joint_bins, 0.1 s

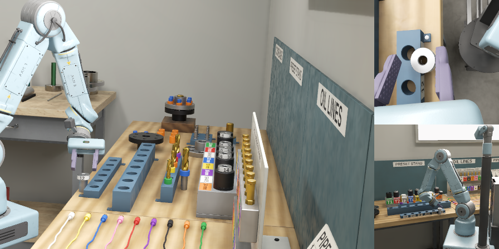R joints 21 21 11 138 -65 79 -37, 270 -158 75, -60 -48 -64, -63 78 0, 48. Torso joints 471. Base. Camera -975 -1392 563, 81 56 -20, 58 -82 6

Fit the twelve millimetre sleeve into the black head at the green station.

128 130 128 128 127 126 130 156 128 128 128 128
